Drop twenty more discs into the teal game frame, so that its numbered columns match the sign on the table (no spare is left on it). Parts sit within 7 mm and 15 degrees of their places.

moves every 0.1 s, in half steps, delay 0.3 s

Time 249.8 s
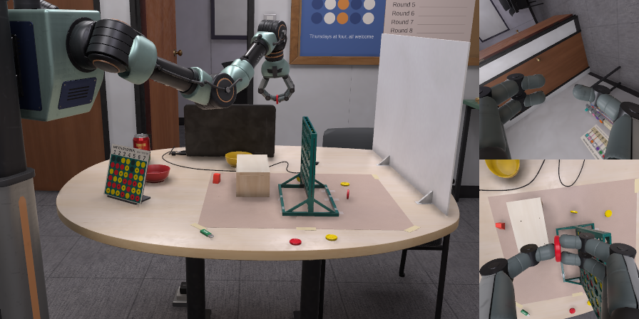C516 R533567652512596526599491489002t500488629i512508631m488508630e482550583 L330522728488542590458580457032t500525630i512476631m488476631e303564650

R495498503 B480444519
B482450517
B484457514
B487466511
B491476508
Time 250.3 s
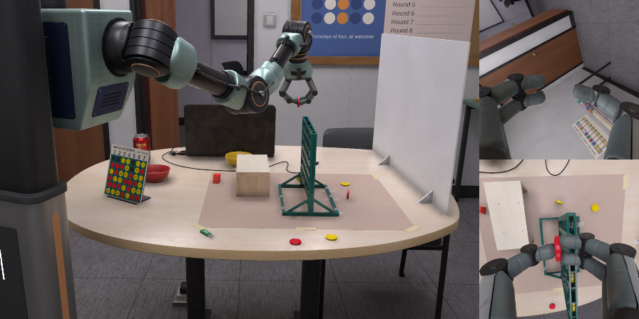C516 R549568640510596527600491497002t500488629i512508631m488508630e503550567 L341522701481542589461580454032t500525630i512476631m488476631e320564621

B495486505
hold
hold
hold
hold
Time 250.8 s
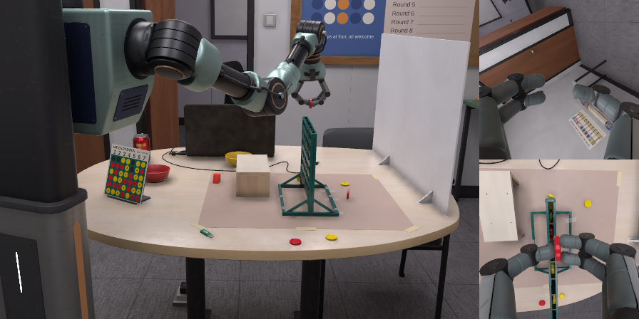C516 R557568635509596527600491501002t500488629i512508631m488508630e514549560 L347522689478541588463580453032t500525630i512476631m488476631e329564606

hold
hold
hold
hold
R499496498
